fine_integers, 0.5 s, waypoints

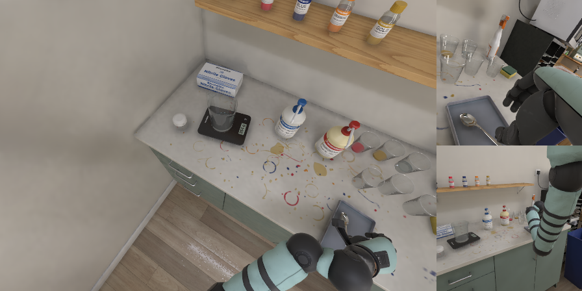R 463 -325 134, 30 -11 -95, 50 -83 26, 32, tips 15 23 125, 23 70 125, 5 70 126, -13 70 122, -33 71 110. Base. Camera 254 32 724, 39 23 -89, 52 -86 0
46290,-32502,13379,28038,8199,3914,3236,1483,2290,12456,2258,7040,12507,500,7012,12581,-1287,7047,12162,-3310,7105,10958,0,0,0

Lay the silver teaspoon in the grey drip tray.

done
